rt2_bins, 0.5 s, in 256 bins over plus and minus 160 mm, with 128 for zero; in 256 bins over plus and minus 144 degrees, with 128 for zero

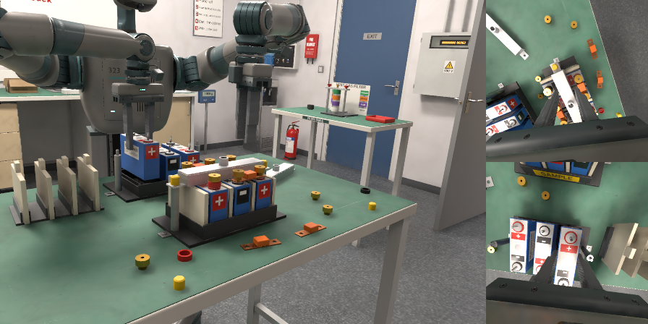R 389 -41 132, 0 0 -100, 22 -98 0, 46. L 666 141 202, 0 -1 -100, 100 -5 0, 41. Base. Camera 1440 -287 378, -85 46 -26, 47 88 5

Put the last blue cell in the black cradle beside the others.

0 129 127 121 128 128 128 200 128 128 128 128 128 128 174 128 128 128
